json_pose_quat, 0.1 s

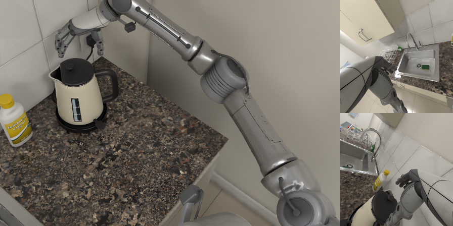R 586 -796 302, 20 2 -98, 97 11 20, 99, tips 9 -7 134, 25 108 135, 6 109 135, -11 109 132. L 512 -95 494, 0 0 -100, -100 0 0, 104, tips 9 10 133, 25 -112 135, 6 -113 135, -11 -113 131. Camera 502 24 1087, -15 -59 -80, -99 13 9
{"right": {"position": [0.586, -0.796, 0.302], "rotation": [0.066, 0.662, 0.743, 0.075], "gripper": 0.099, "thumb": [0.009, -0.007, 0.134], "index": [0.025, 0.108, 0.135], "middle": [0.006, 0.109, 0.135], "ring": [-0.011, 0.109, 0.132]}, "left": {"position": [0.512, -0.095, 0.494], "rotation": [0.000, 0.707, -0.707, -0.002], "gripper": 0.104, "thumb": [0.009, 0.010, 0.133], "index": [0.025, -0.112, 0.135], "middle": [0.006, -0.113, 0.135], "ring": [-0.011, -0.113, 0.131]}}

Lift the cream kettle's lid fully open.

{"right": {"position": [0.588, -0.795, 0.296], "rotation": [0.060, 0.663, 0.744, 0.068], "gripper": 0.092, "thumb": [0.010, -0.002, 0.134], "index": [0.025, 0.103, 0.135], "middle": [0.006, 0.104, 0.135], "ring": [-0.011, 0.105, 0.132]}}
